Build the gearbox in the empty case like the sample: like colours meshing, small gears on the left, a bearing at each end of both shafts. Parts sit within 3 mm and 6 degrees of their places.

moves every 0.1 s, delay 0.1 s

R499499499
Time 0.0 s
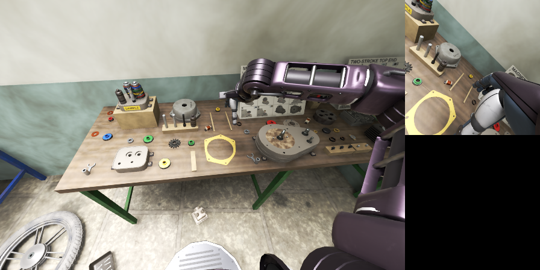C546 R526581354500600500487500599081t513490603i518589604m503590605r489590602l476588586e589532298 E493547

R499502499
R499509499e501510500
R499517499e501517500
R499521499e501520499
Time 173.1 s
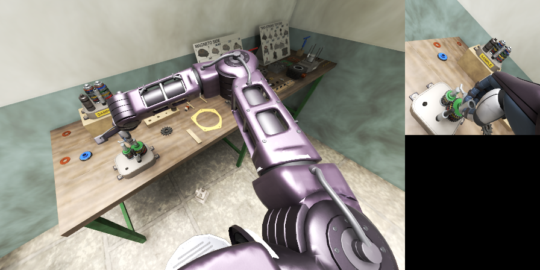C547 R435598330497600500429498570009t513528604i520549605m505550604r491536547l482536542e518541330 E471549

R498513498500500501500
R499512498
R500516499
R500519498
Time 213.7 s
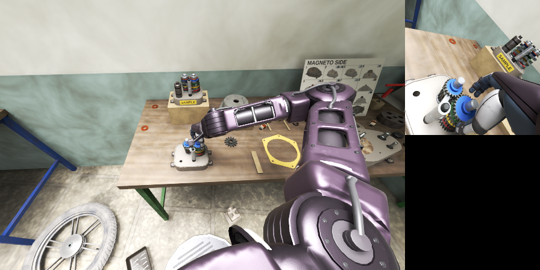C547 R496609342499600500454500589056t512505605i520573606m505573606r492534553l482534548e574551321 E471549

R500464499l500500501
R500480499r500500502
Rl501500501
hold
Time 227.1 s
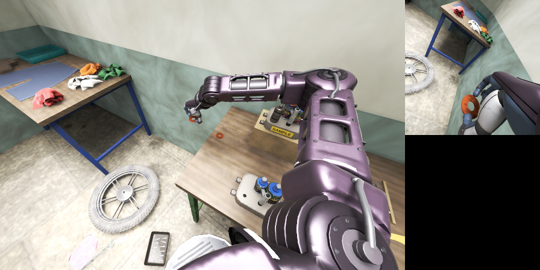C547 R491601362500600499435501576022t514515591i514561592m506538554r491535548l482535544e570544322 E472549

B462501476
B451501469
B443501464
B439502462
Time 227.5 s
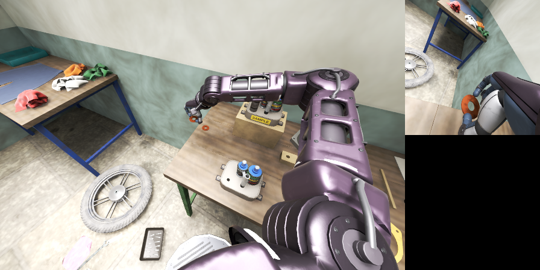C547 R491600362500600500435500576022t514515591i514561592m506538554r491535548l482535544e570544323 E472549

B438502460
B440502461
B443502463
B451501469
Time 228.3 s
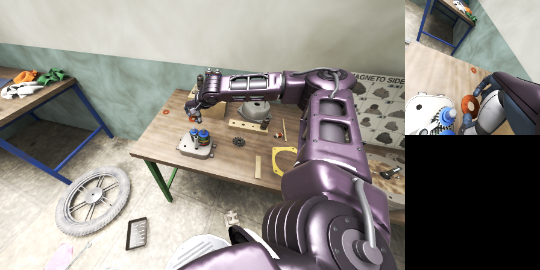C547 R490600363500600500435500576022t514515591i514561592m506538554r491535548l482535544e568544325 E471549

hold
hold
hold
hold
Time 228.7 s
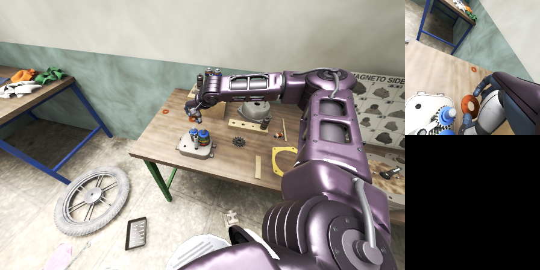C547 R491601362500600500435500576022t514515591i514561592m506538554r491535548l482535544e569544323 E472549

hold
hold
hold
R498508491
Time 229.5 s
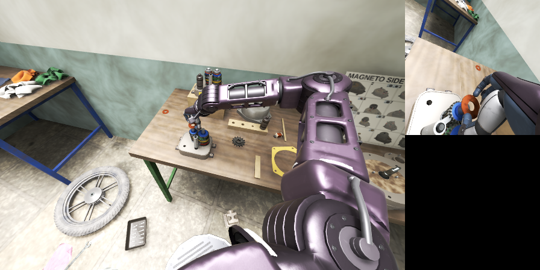C547 R490607358501600500435501576022t514515591i514561592m506538554r491535548l482535544e569547324 E471549

R500513499
R500512499
R499511499
R499507499
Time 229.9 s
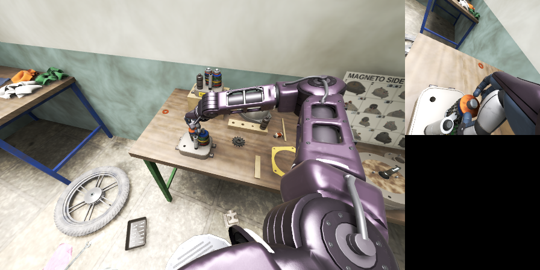C547 R490612358501600500435501576021t515516590i514561592m506538554r491535548l482535544e568549324 E471549

hold
hold
Rt500502500i501496499
R499500499t500501500i500499500
Rt500499500i500501500
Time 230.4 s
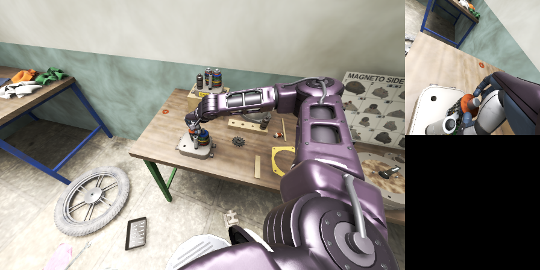C547 R490613358501600500435501576021t515516591i514561592m506538554r491535548l482535544e568550324 E471549

Rt499497500i499504500
Rt499494500i499506500
Ri499507499m500499504r500499502l500500502
Rt499497500m500499506r501498503l500500503
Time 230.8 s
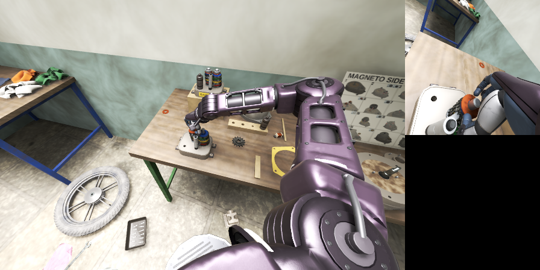C547 R490613358501600500435501576027t514512591i513566592m506538554r491535548l482535544e568550324 E471549

Ri500502499m500499506r501497503
Rm500500505r500499505l501498504
R499495499m500500502
R499488499m500500503
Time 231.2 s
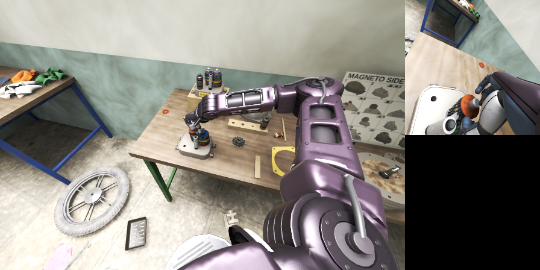C547 R490613358501600500435501576030t513510591i513569591m506536560r492533553l482534548e568550324 E471549

R499477499l500500501
R500471499r500501501l500500501
R500479499
R500490499
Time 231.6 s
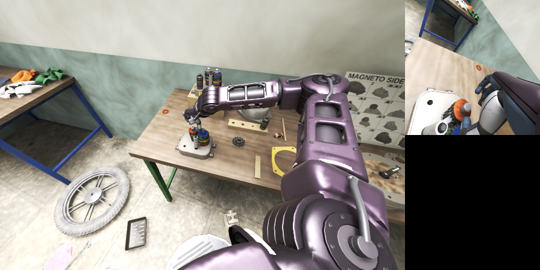C547 R490604358501600500435501576030t513510591i513569591m506536562r492534555l482533550e569546323 E471549

R499498499e499496500
hold
hold
hold
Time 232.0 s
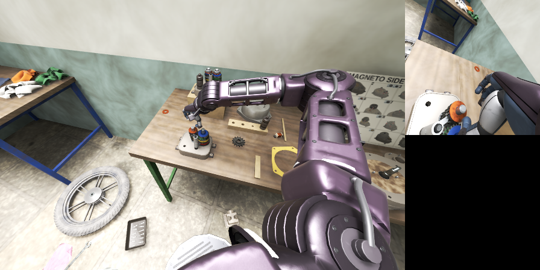C547 R490603358501600500435501576030t513510591i513569591m506536562r492534556l482533550e569545323 E471549

hold
hold
hold
R500500500
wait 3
B504501500
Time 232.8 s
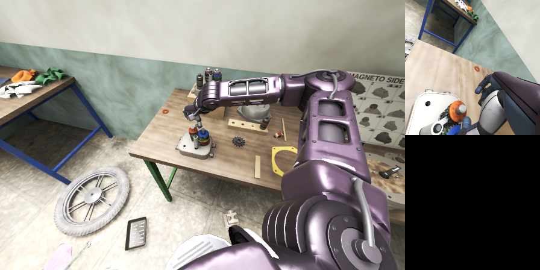C547 R490603358501600500435501576030t513510591i513569591m506536562r492534556l482533550e569545323 E471549

B514505500
B528511499
B540516498
B549519498
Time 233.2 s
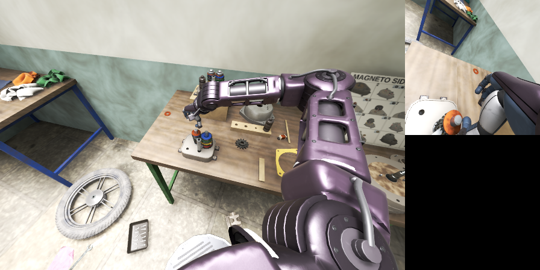C547 R489602359501600500435500576030t513510591i513569591m506536562r492534556l482533550e568545324 E471549

R497501501 B553520499
B553520499
B546518498
B537514499
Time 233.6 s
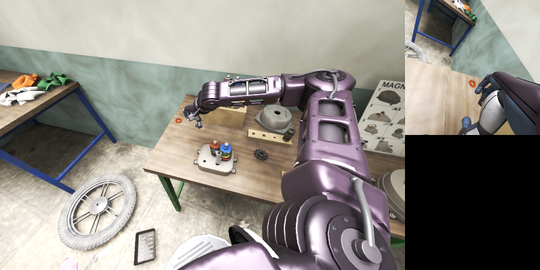C547 R490603358501600500435501576030t513510591i513569591m506536562r492534556l482533550e570545322 E472549

B524509499
B509504500
hold
hold
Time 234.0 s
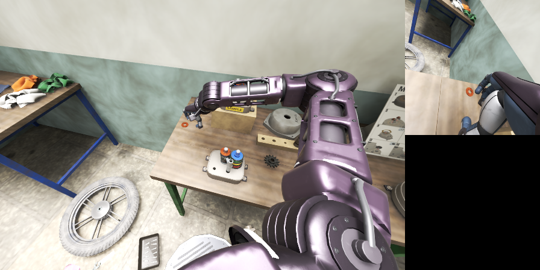C547 R491603358501600500435501576030t513510591i513569591m506536562r492534556l482533550e570545322 E472549

hold
hold
hold
hold
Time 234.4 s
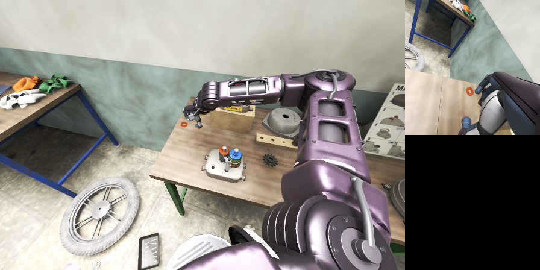C547 R490603358501600500435501576030t513510591i513569591m506536562r492534556l482533550e569545323 E471549

hold
R493512515500506500500t500499500
R486525532500512500500
R483532540500515500500
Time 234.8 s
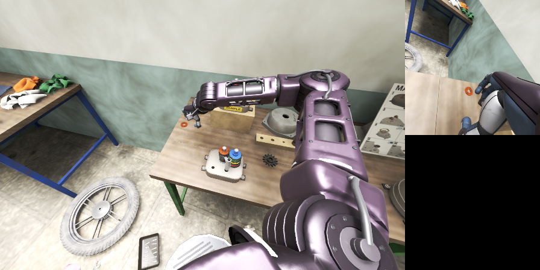C547 R487608365501600499441501581030t513510591i513569591m506536562r492534556l482533550e563547326 E471549

R483531541501516500500
R483531540501516501500
R483531540501516501500e456517510
R483531540501516500500
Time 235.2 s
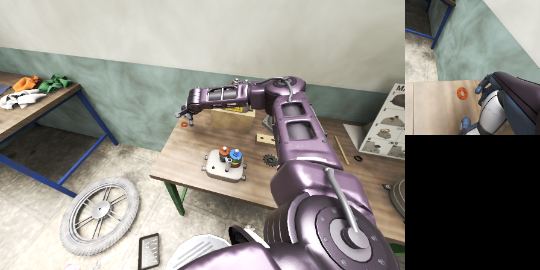C547 R481621381500600499460501592031t513509591i513569591m506536562r492534556l482533550e548554331 E471549

R484529538501515500500
R490519523501510500500
R496507509
hold
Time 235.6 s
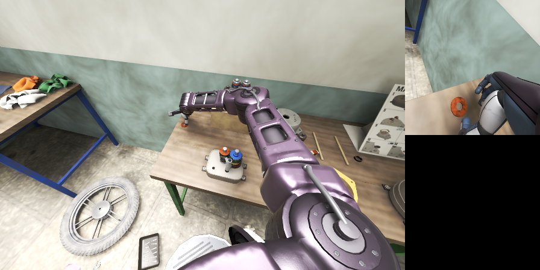C547 R477629391500600499473501596031t513509591i513569591m506536562r492534556l482533550e535561331 E472549

hold
hold
R496512501
R494523502501501501500
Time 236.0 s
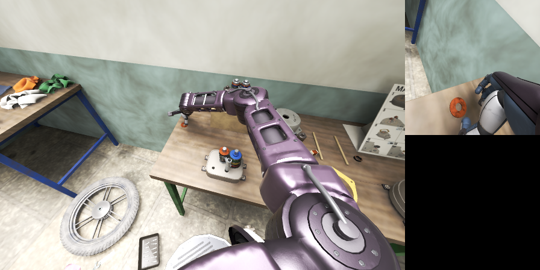C547 R476631392500600500473500596031t513509591i513569591m506536562r492534556l482533550e533562332 E471549

R495526502
R498521500501500500500
R500512499
hold
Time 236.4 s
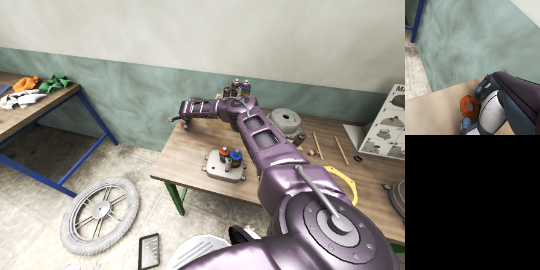C547 R475639393500600500474500596031t513509591i513569591m506536562r492534556l482533550e530568330 E471549

hold
Rt500504500i500495500
Rt500505500
hold
R500499500t501505500i501495500
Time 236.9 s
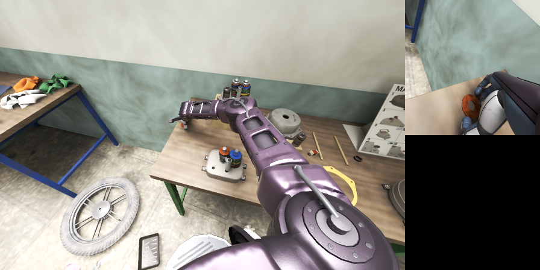C547 R475639393500600500474500596026t513512591i513565591m506536562r492534556l482533550e529568331 E471549

Ri501495500
hold
Rt500499500i500499500
Rt500500499i500498499m500500499r500500499l500500499
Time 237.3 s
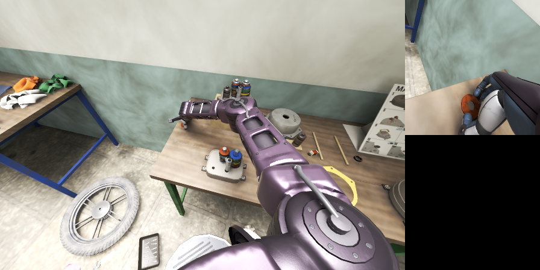C547 R475639393500600500474500596021t514515591i514561591m506536562r492534556l482533550e529568330 E471549

Rt500502499i500497499m500500497r500500497l500500498
Rt500504499i500495499
Rm500500497l501500498
Ri501495499m500500497r500500498l501501498
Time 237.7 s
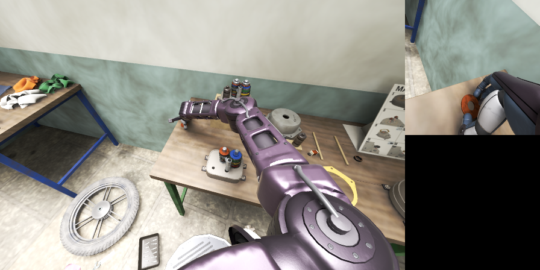C547 R475639393500600500474500596021t514515591i514561591m506536560r492534553l482533548e529568330 E471549

Rr500500498
Rm500500497r500500498l500500498
Rr500500498l500500498
hold
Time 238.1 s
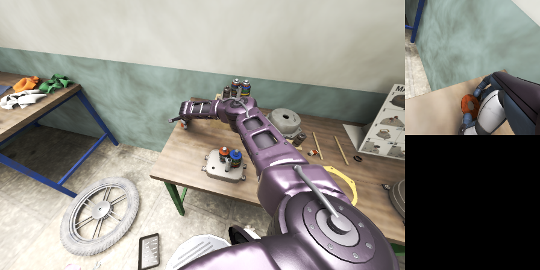C547 R475639393500600500474499597021t514516591i514561591m506536556r492534550l482533545e529568331 E471549

Rm500501498r500501498
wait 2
Rr500501499l500501499
hold
R499496498
R500493498
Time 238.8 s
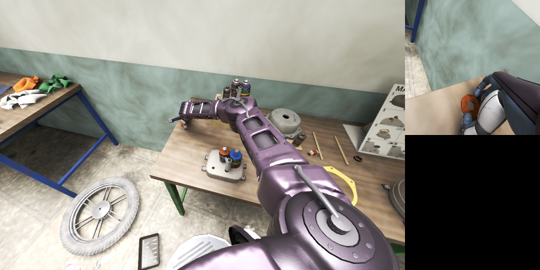C547 R475639393500600500474500596021t514516591i514561592m506537554r492535548l482535544e530567330 E471549

R500490499
R500487499
R500474497e508483504
R502461495500499500500e516475504
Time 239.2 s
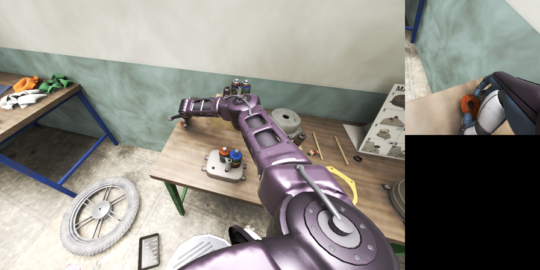C547 R475633392500600501474499597021t514516591i514561592m506537554r492535548l482535544e532563331 E471549

R508457485500496500500e529471502
R514460475500491500500
R519467468500489500500
R521469465499488500500
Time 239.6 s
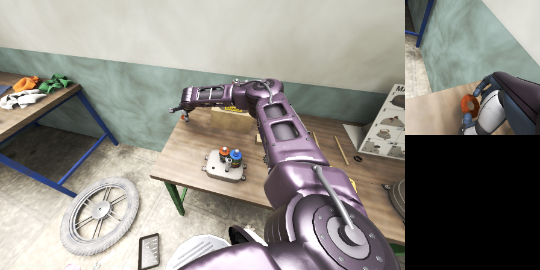C547 R481617384500600501464499593021t514516591i514561592m506537554r492535548l482535544e546553331 E471549

R520470464499488500500
R520470464499488499500
R520471464499488499500e539486485
R519473467499489500500e533487485
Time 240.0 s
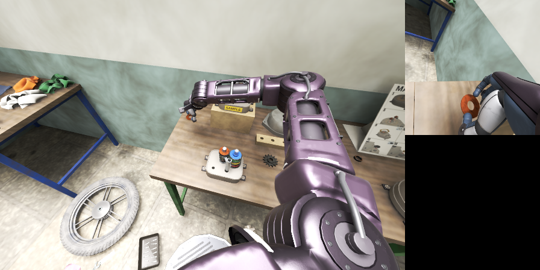C547 R489605371500600501450499586021t514516591i514561592m506537554r492535548l482535544e563547326 E471549

R512483478499492500500
R504493491
R500499498
hold
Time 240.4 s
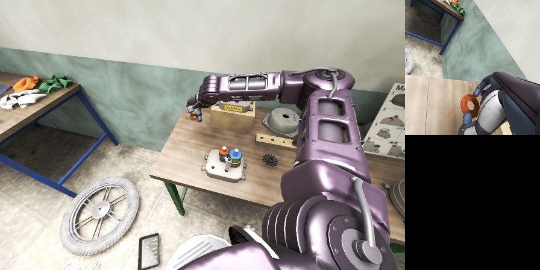C547 R492600365500600500444500583021t514516591i514561592m506537554r492535548l482535544e568544324 E471549

hold
B496500498
B485498493
B471497485
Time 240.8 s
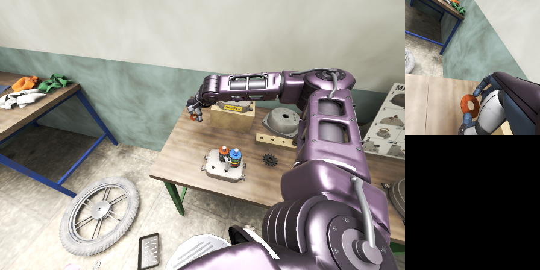C547 R493601365500600499444501583021t514516591i514561592m506537554r492535548l482535544e570544322 E472549

B458496478
B448495473
B443495471
B445495472
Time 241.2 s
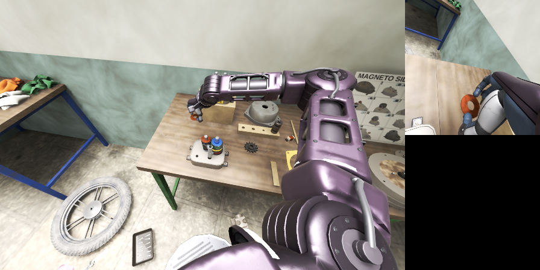C547 R492600365500600500444500583021t514516591i514561592m506537554r492535548l482535544e568544324 E471549

B450496474
B460496479
B474497486
B489499494
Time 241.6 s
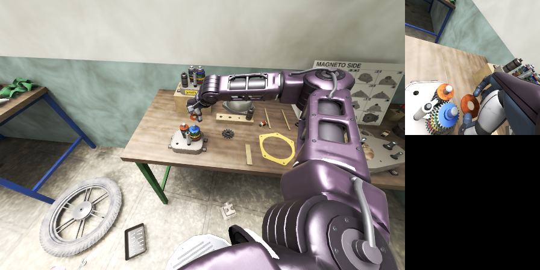C547 R492600366499600500444499583021t514516591i514561592m506537554r492535548l482535544e567545325 E471549

hold
hold
hold
hold
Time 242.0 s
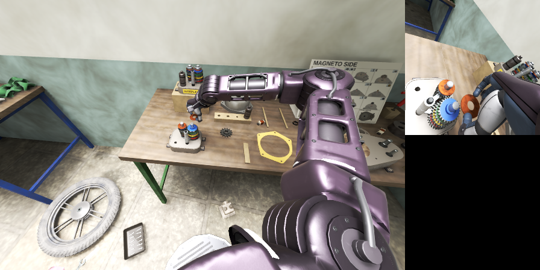C547 R492601365500600500444500583021t514516591i514561592m506537554r492535548l482535544e569544323 E472549

hold
hold
hold
R493509496500500502500
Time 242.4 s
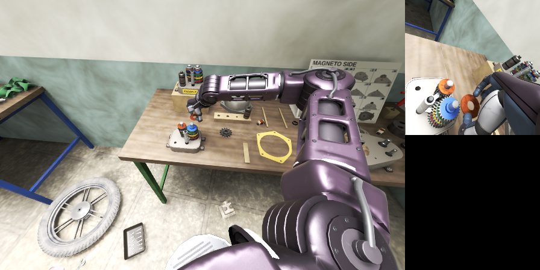C547 R492600365500600500444500583021t514516591i514561592m506537554r492535548l482535544e568544324 E471549

R488517493500500504500
R490518494
R495514497
R498512498
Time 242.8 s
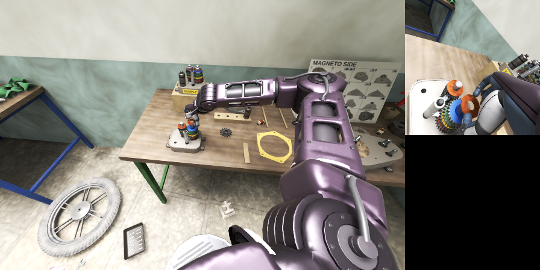C547 R489607364496600500444498583021t514516591i514561592m506537554r492535548l482535544e567548325 E471549

R499513498
R500512499
R500511499
R500507499
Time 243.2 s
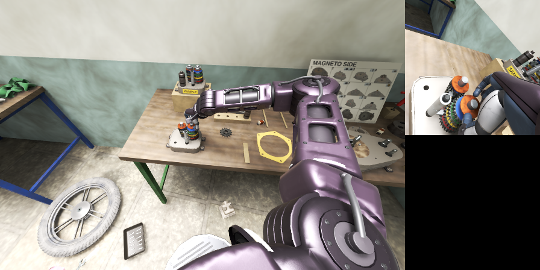C547 R489612363496600500444498583021t514516591i514561592m506537554r492535548l482535544e566550325 E471549

hold
hold
Rt500502499i501496498
Rt500501500i500498500
Rt500499500i500501500
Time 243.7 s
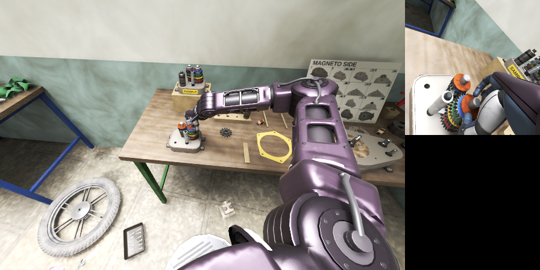C547 R489613363496600500444498583021t514516591i514561591m506537554r492535548l482535544e566550325 E471549

Rt499496500i499503500
Rt499494500i499506500
Ri499507500m500499504r500499502l500499502
Rt499497500m500500505r500498503l500498503
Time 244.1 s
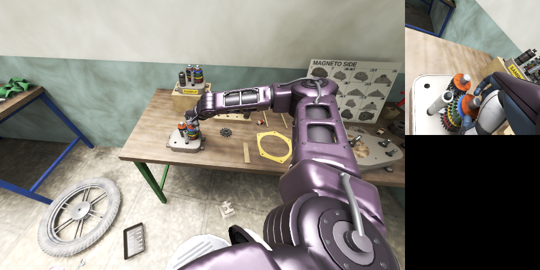C547 R489613363496600500444498583029t513511591i513566592m506537555r492535549l482534544e566551325 E471549

Rt500499500m500500505r500499505l501498503
R499498499m500500502l500499504
R499494499m500500503r500500503
R499488499m499500504
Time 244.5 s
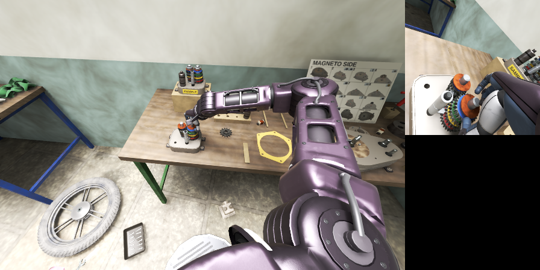C547 R489612363496600500444498583031t513510591i513569592m506537559r492534553l482532549e566550325 E471549

R499478499r500500502
R499470499m500500502l501500501
R499477499e503488498
hold
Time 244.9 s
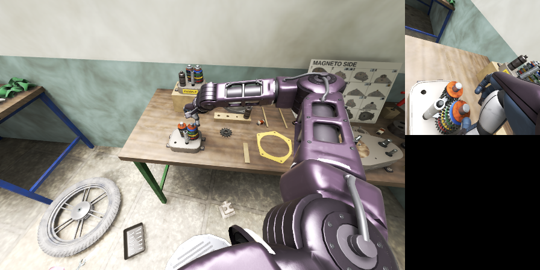C547 R489603364496600500444498583031t513510591i513569592m505537563r492534555l482532550e567546324 E471549

hold
R500500499
hold
Rt504502501i500503501
R499499499t524514503i500515504m499500512r500499504l500500501
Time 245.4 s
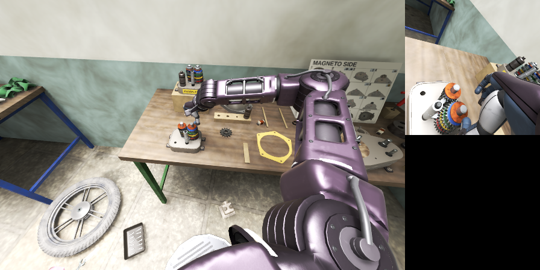C547 R489603363496600500444498583031t513510591i513569592m505537563r492534555l482532550e567546324 E471549

Rt541532497i502531503m498524538r498507529l500500511
Rt543548485i506540495m498568537r495543545l494518533
Rt523557473i507533489m499586514r492579528l485552532
Rt497551472i507519490m500568490r493581499l484565514
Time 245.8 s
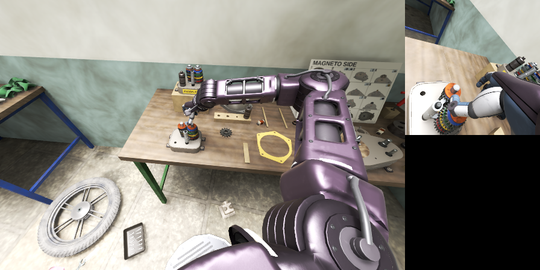C547 R489603363496600500444498583034t558544587i516605593m503575606r488552595l481537573e567546324 E471549

Rt489532480i505510492r498552481l487553492
Rt491513492i503504497m500507494r501519486
Rt495499504i502495504m500481511r502497503l498506495
Rt492491512i502486512m501433510r503455518l502482510
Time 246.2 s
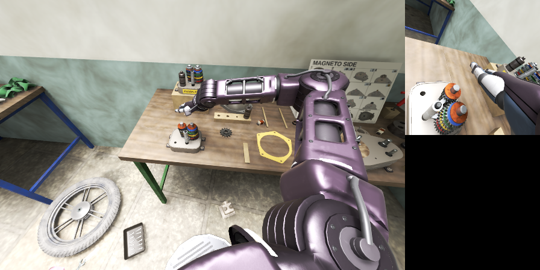C547 R489603363496600500444498583025t553584562i522619583m503623591r485620583l465599575e567546324 E471549

Rt484486515i502482514m501413478r506418499l511446507
Rt479485512i501481512m501432455r506421464l516434479
Rt483490506m500471456r502454451l513452463
Rt489496502i500491504r500488466l507483463
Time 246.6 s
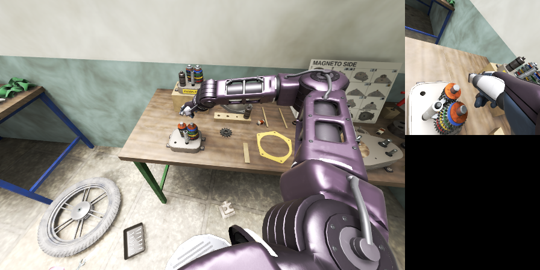C547 R489603363496600500444498583000t534570579i524598599m504534569r490534574l477537573e567546324 E471549

Rt496497500i500496502r501500489
Rt499498500m500501495r501500495
R499491499r500501496
R499475499500500499500
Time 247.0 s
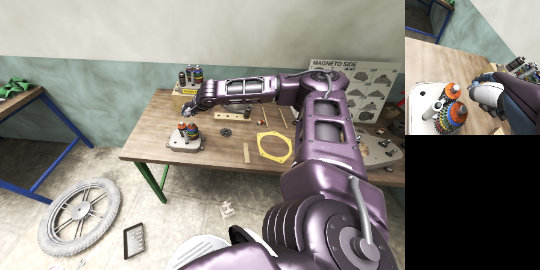C547 R489602363496600500444498583000t527567579i524593602m504533556r492531552l481532546e567545324 E471549

R499463499500500498500
R499459498r500500499
R499459498500500498500
R499458499500500498500e499480497
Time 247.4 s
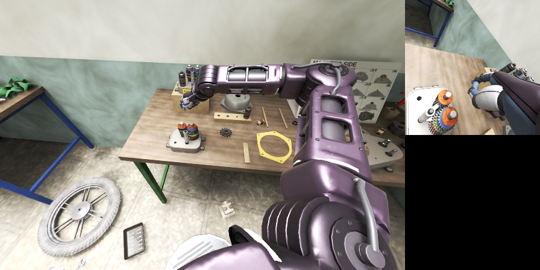C547 R489588363498600500444499583000t528566580i524592602m504534554r491532549l481532546e567539324 E471549

R499468499
R500483499
R500495499
hold
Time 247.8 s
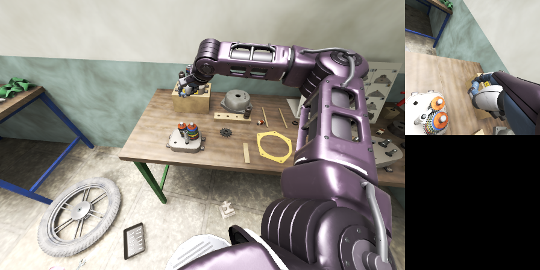C547 R489577364500600500444500583000t528566580i524592602m504534554r491532549l481532546e567535323 E471549

hold
hold
B506500500
B516500500
B527499499
